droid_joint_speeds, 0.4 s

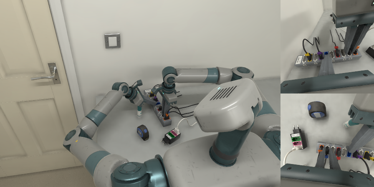R joints 86 24 -89 102 86 -91 161, 579 -63 880, 0 0 -100, 99 11 0, 15. L joints 58 26 -57 89 88 -62 -37, 674 -27 877, 9 -77 -63, -99 -12 -1, 0. Torso joints 648. Base. Camera -206 301 1741, 74 -20 -65, -25 -97 2

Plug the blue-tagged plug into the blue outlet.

[0.00, 0.00, 0.00, 0.00, 0.00, 0.00, 0.00, 1.00, 0.00, 0.00, 0.00, 0.00, 0.00, 0.00, 0.00, 1.00, 0.000, 0.000, 0.000, 0.000]
